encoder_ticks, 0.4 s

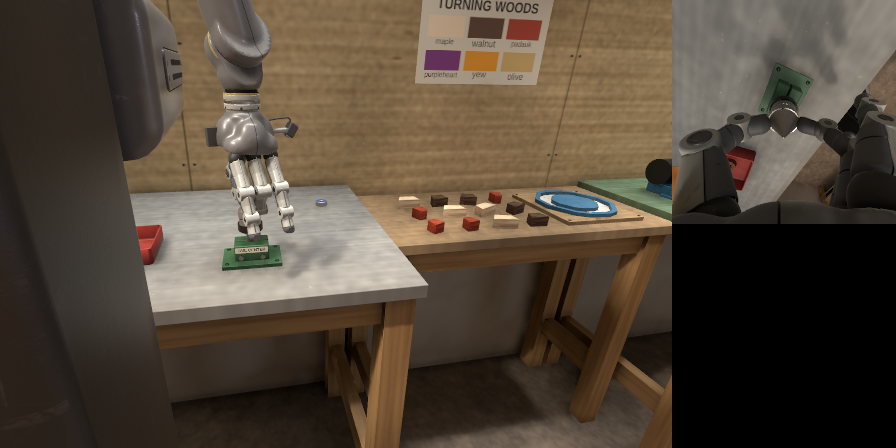R joints 9 44 -17 123 34 21 99, 449 -176 925, 0 0 -100, -96 -28 0, 31, tips 0 -29 159, 30 100 175, 0 26 161, -30 100 175. Torso joints 925. Camera -229 -138 1169, 88 -27 -38, -28 -96 2
2149,2544,1857,3451,2438,2286,3178,31,0,-29,159,30,100,175,0,26,161,-30,100,175,925

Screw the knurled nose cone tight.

2141,2542,1849,3453,2447,2291,3195,28,0,-30,159,30,99,175,0,26,161,-30,99,175,925
